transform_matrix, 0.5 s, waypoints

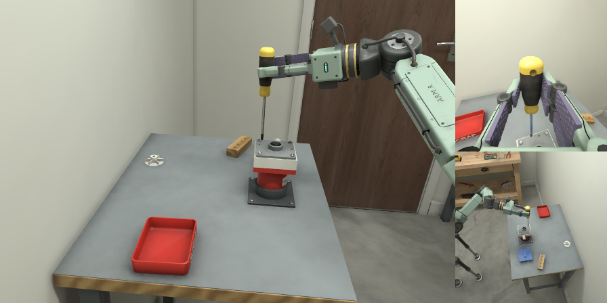R 779 -236 303, 87 -44 -22, -46 -89 -1, 32. Base. Camera 942 513 473, -10 -90 -43, -100 9 4
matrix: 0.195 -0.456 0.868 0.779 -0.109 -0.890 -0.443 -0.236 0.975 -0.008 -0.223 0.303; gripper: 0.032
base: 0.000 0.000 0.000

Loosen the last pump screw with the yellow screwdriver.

matrix: 0.079 -0.935 0.346 0.780 -0.204 -0.355 -0.912 -0.253 0.976 0.002 -0.219 0.304; gripper: 0.000
